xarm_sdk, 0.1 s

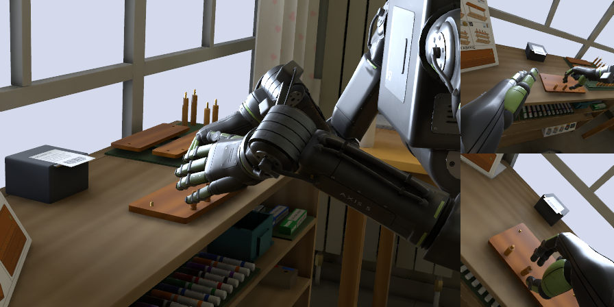R 404 -105 57, 11 1 -99, 99 -9 10, 26, tips 15 27 124, 24 67 125, 6 67 125, -10 40 66, -21 40 59. L 336 203 157, -34 -75 -57, -93 37 7, 30, tips 56 -104 75, 26 -144 96, 5 -154 102, -17 -144 97, -39 -121 88. Base. Camera 372 1247 469, 0 -97 -26, -100 -1 6
right.set_servo_cartesian([403.8, -105.0, 57.4, 174.0, -1.3, 85.1])
right.set_gripper_position(226)
right.move_thumb(15.1, 26.8, 124.2)
right.move_index(23.8, 67.3, 125.4)
right.move_middle(6.2, 67.2, 125.1)
right.move_ring(-9.9, 40.1, 65.7)
right.move_little(-21.5, 39.5, 59.2)
left.set_servo_cartesian([336.3, 203.2, 157.4, 173.2, -54.9, -106.2])
left.set_gripper_position(264)
left.move_thumb(55.6, -103.8, 74.5)
left.move_index(26.5, -143.8, 96.4)
left.move_middle(4.7, -153.5, 102.2)
left.move_ring(-17.2, -144.4, 97.2)
left.move_little(-39.3, -120.6, 88.2)
base.move(0.0, 0.0, 0.0)

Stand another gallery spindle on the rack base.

right.set_servo_cartesian([412.4, -133.8, 77.7, 174.3, -0.8, 87.6])
right.set_gripper_position(235)
right.move_thumb(15.1, 26.2, 123.9)
right.move_index(23.8, 68.0, 125.4)
right.move_middle(6.2, 67.6, 125.1)
right.move_ring(-9.9, 40.1, 65.8)
right.move_little(-21.2, 39.5, 58.6)
left.set_servo_cartesian([336.5, 202.9, 157.4, 173.2, -54.7, -106.3])
left.set_gripper_position(261)
left.move_thumb(55.7, -103.8, 75.0)
left.move_index(26.4, -142.8, 96.9)
left.move_middle(4.8, -153.6, 102.1)
left.move_ring(-17.2, -144.5, 97.1)
left.move_little(-39.9, -123.0, 85.0)
base.move(0.0, 0.1, 0.0)
